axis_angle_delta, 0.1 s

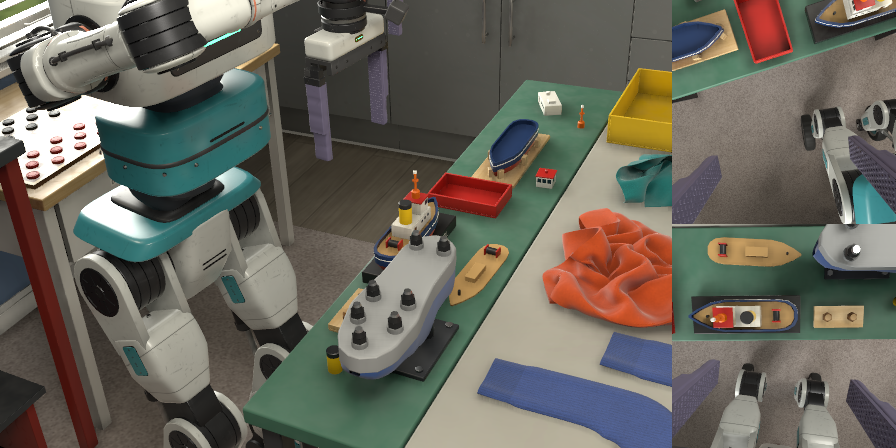R 371 32 1048, 0 0 -100, 0 -100 0, 128. L 221 301 1079, 0 0 -100, 0 -100 0, 128. Base. Camera 1138 -941 1641, -55 66 -52, 79 60 -7

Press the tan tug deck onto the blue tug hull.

right position: 0.0 0.0 0.0; rotation: -0.06 0.99 0.09 0.1
left position: 0.0 0.0 0.0
base: 4.8 0.0 -1.1
